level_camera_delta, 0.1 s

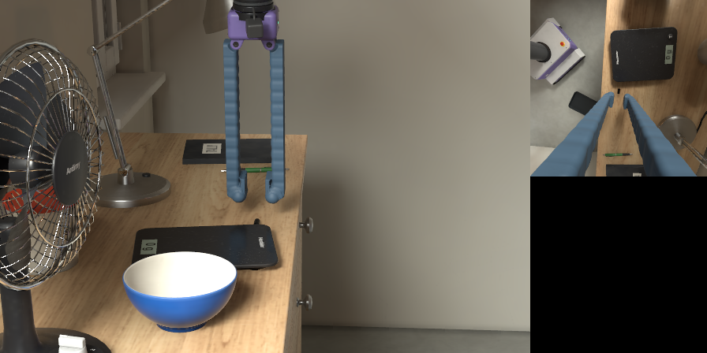R -18 474 1433, 0 99 12, -100 -1 9, 32. Camera 539, 0 30 95, 100 1 0

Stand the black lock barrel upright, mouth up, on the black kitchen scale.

R501512499500499500483
